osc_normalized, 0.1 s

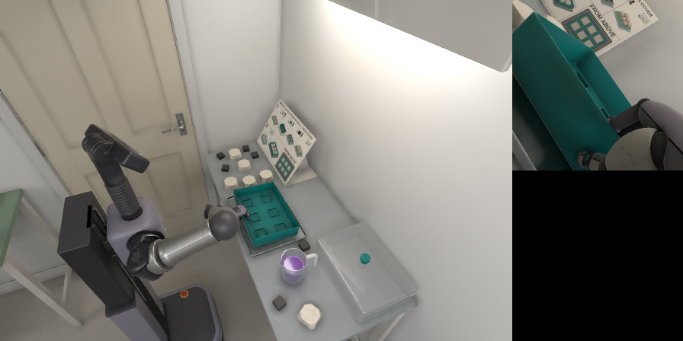R 450 61 49, 26 6 -96, 94 22 27, 0, tips 13 33 103, 17 44 105, 3 41 103, -10 39 102. Base. Camera 247 -737 1099, 24 69 -68, 94 -35 -3

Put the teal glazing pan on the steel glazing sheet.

[0.000, 0.001, -0.015, 0.000, 0.000, 0.000, 1.00, 0.000, 0.000, 0.000, 0.000, 0.000, 0.000, 0.000, 0.000, 0.000, 0.000, 0.000, 0.000, 0.000, 0.000, 0.000]
